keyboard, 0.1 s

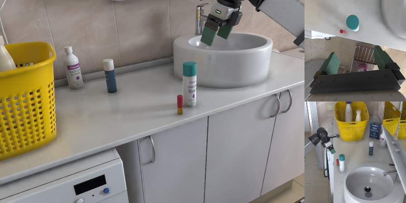R 192 166 772, -25 94 23, 67 0 74, 94. Camera 441, -3 45 89, 100 6 0

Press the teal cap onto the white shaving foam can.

> d1 r1
